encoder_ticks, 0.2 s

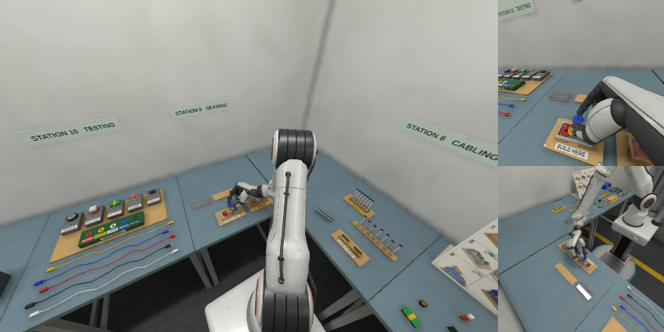R joints 36 38 119 -73 -62 99, 573 -78 70, 7 67 -74, 100 -4 6, 11, tips 22 43 177, 22 88 179, 9 62 97, -14 58 86, -30 57 78. Torso joints 540. Camera 16 114 837, 67 -37 -64, -48 -88 0
2456,2484,3399,1213,1337,3170,11,22,43,177,22,88,179,9,62,97,-14,58,86,-30,57,78,540

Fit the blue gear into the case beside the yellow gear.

2471,2483,3411,1201,1329,3165,0,22,47,176,23,84,178,9,62,98,-14,58,86,-30,57,78,540
